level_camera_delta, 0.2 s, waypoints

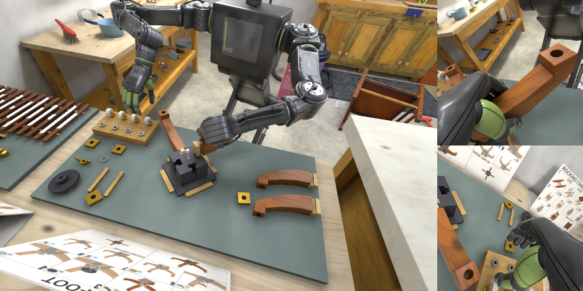R -233 445 608, 2 100 1, -43 1 -90, 60, tips 15 9 124, 21 84 125, 4 84 126, -12 85 122, -28 86 109. L 39 507 513, 27 94 20, 43 6 -90, 27, tips 15 -25 124, 20 -68 125, 4 -67 125, -12 -66 122, -27 -64 109. Base. Camera 1385, 5 72 69, 100 -7 0

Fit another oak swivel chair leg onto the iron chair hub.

R500500500500500500501t500500500i500500500m500501500r500500500l500501499 L500503500500500500485t506447469i500534484m501516493r501507498l501503499 B500500500
